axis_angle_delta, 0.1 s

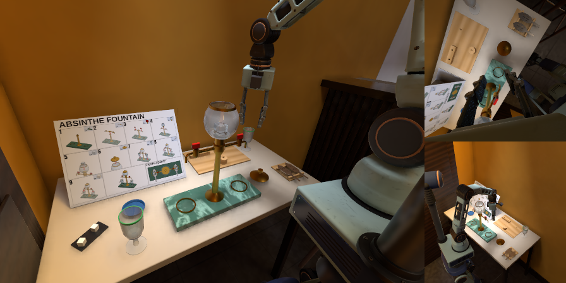R 422 119 292, 6 -4 -100, -59 -81 0, 51. Base. Camera -164 459 535, 84 -28 -46, -29 -96 6

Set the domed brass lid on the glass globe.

position: 0.4 -3.2 -4.1; rotation: -0.11 -0.08 -0.99 10.6
